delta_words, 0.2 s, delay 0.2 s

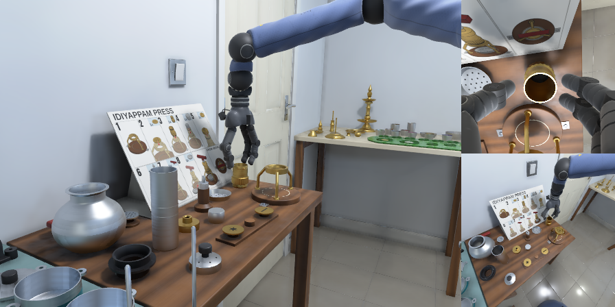R 32 264 1127, 1 100 0, 67 0 74, 63, tips 0 -43 177, 15 42 178, -15 42 178. Base. Camera 355, 0 21 98, 100 -1 0

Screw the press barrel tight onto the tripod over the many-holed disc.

R down 25 tipaway 0 close 11t500506500i500495500m500495500 B500500500
